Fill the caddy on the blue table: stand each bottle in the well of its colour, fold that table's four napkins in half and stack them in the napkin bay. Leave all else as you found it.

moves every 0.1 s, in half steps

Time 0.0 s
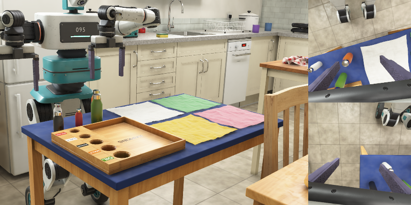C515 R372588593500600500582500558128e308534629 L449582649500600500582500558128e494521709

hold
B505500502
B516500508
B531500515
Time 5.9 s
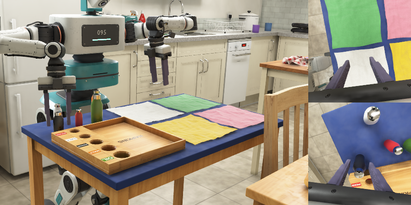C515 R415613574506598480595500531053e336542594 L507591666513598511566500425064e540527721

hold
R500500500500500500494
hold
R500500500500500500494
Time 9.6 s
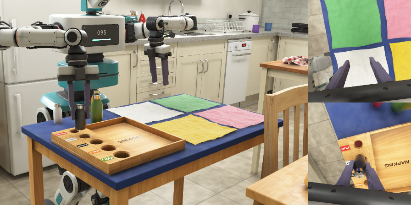C515 R439599551507598481593500536036e363536583 L507591666513598511566500425064e540527721

R550498452498498498500
R545498458
R539498463498498500500
R532498469
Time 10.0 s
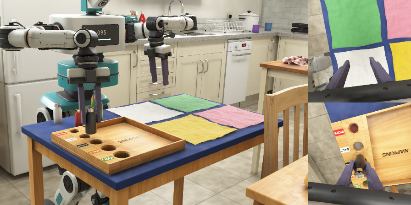C515 R450598540508598481593500537036e376536582 L507591666513598511566500425064e540527721

R526498476500498498500
R517498485500498498500
R509500491498498500500
R506502496498498500500
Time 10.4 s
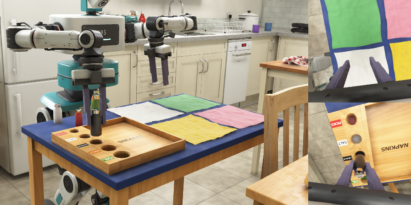C515 R454598536508598481592500539036e381537582 L507591666513598511566500425064e540527721

hold
R498504500
R498508500
R500510500
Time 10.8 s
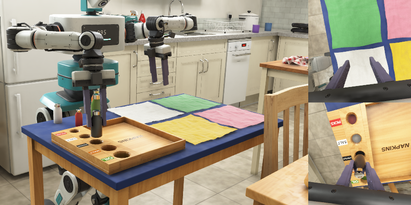C515 R455599536509598481592500539036e381537582 L507591666513598511566500425064e540527721

R500510500
R500510500
R500508500
R500508500
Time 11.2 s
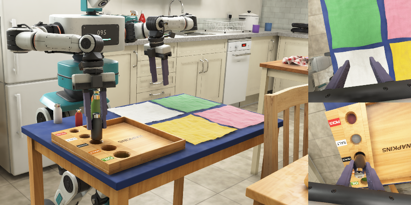C515 R455602536509598480592500539036e381538582 L507591666513598511566500425064e540527721

R500508500
hold
hold
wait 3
R498502500
